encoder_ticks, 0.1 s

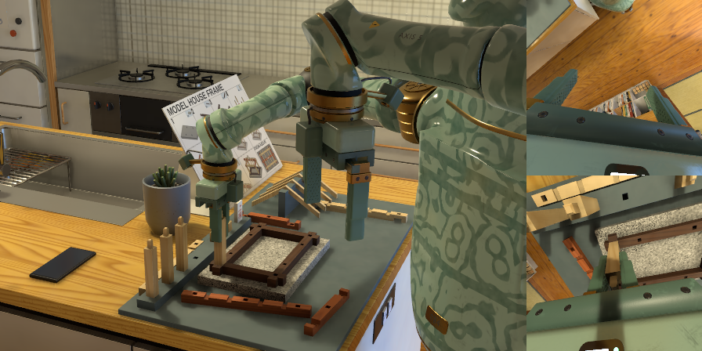R joints 75 80 -81 112 115 -100 -73, 381 -414 117, 0 0 -100, -69 -72 -1, 17. L joints 137 29 -107 100 162 -109 100, 398 117 379, 0 0 -100, 0 100 0, 110. Torso joints 426. Base. Camera 771 872 732, -33 -88 -34, -94 35 1
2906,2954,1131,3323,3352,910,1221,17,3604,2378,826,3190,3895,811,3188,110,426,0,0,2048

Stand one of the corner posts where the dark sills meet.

2903,2953,1129,3322,3347,915,1219,31,3604,2378,826,3189,3895,810,3188,110,426,0,0,2048
